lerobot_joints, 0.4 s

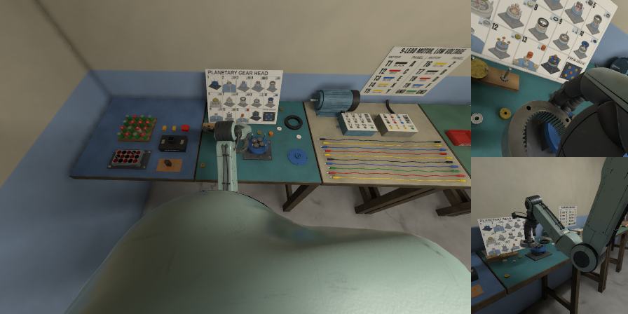R joints 17 9 119 -18 -96 24, 554 -194 1020, 0 1 -100, 66 -75 0, 101, tips 20 -3 149, 31 118 150, 8 117 150, -14 52 67. Torso joints 748. Base. Camera 95 -23 1712, 48 -17 -86, -33 -94 0
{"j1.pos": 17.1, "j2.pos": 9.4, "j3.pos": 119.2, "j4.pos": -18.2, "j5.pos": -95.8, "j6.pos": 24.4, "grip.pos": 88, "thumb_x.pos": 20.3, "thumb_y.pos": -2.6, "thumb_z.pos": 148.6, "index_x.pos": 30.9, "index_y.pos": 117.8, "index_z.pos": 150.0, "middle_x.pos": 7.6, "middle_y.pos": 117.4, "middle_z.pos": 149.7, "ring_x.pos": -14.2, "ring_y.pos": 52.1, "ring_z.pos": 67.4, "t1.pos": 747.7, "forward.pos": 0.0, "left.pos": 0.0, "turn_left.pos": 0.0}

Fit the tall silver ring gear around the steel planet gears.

{"j1.pos": 29.1, "j2.pos": 15.2, "j3.pos": 115.3, "j4.pos": -9.3, "j5.pos": -94.3, "j6.pos": 12.0, "grip.pos": 75, "thumb_x.pos": 21.3, "thumb_y.pos": 40.6, "thumb_z.pos": 146.5, "index_x.pos": 29.9, "index_y.pos": 96.0, "index_z.pos": 151.9, "middle_x.pos": 7.7, "middle_y.pos": 96.7, "middle_z.pos": 148.6, "ring_x.pos": -14.3, "ring_y.pos": 52.1, "ring_z.pos": 67.5, "t1.pos": 748.0, "forward.pos": 0.0, "left.pos": 0.0, "turn_left.pos": 0.0}
